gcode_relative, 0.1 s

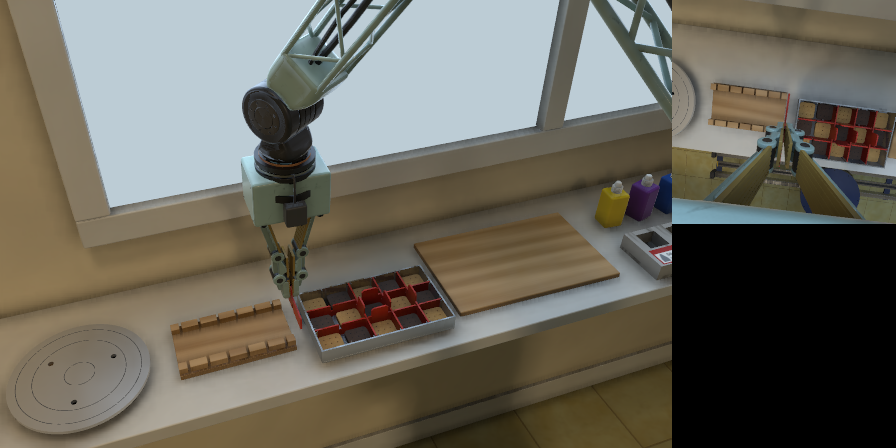R 673 462 128, 5 2 -100, -1 -100 -2, 2. Camera -145 655 873, 76 -26 -60, -33 -94 -1

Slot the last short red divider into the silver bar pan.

G91 G1 X-2.7 Y-21.8 Z-3.7 A0.0 B0.0 C0.0 S0.0
